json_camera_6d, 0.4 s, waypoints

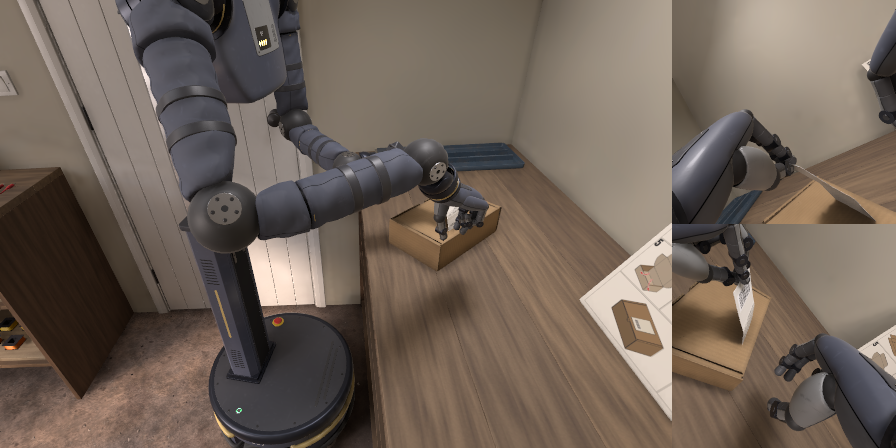R 235 13 746, 7 79 61, 87 -35 35, 29, tips 15 25 124, 24 69 126, 7 69 125, -10 40 66, -21 39 59. L 248 -105 854, 81 48 34, -58 74 34, 0, tips 13 -43 124, 21 -49 125, 7 -50 124, -10 -43 56, -22 -42 51. Base. Camera 1439, -5 -83 -55
{"right": {"position": [0.235, 0.013, 0.746], "rotation": [-0.491, -0.504, 0.710, 0.868, -0.348, 0.354], "gripper": 0.029, "thumb": [0.015, 0.025, 0.124], "index": [0.024, 0.069, 0.126], "middle": [0.007, 0.069, 0.125], "ring": [-0.010, 0.040, 0.066], "little": [-0.021, 0.039, 0.059]}, "left": {"position": [0.248, -0.105, 0.854], "rotation": [0.089, 0.468, -0.879, -0.576, 0.745, 0.338], "gripper": 0.000, "thumb": [0.013, -0.043, 0.124], "index": [0.021, -0.049, 0.125], "middle": [0.007, -0.050, 0.124], "ring": [-0.010, -0.043, 0.056], "little": [-0.022, -0.042, 0.051]}, "base": [0.000, 0.000, 0.000]}

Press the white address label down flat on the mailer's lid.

{"right": {"position": [0.235, 0.012, 0.746], "rotation": [-0.491, -0.503, 0.711, 0.868, -0.348, 0.354], "gripper": 0.028, "thumb": [0.015, 0.025, 0.124], "index": [0.024, 0.068, 0.126], "middle": [0.007, 0.069, 0.125], "ring": [-0.010, 0.040, 0.066], "little": [-0.021, 0.039, 0.059]}, "left": {"position": [0.229, -0.097, 0.889], "rotation": [0.049, 0.291, -0.955, -0.446, 0.862, 0.240], "gripper": 0.000, "thumb": [0.015, -0.063, 0.115], "index": [0.019, -0.036, 0.120], "middle": [0.006, -0.041, 0.120], "ring": [-0.010, -0.043, 0.056], "little": [-0.021, -0.041, 0.052]}, "base": [0.000, 0.000, 0.000]}
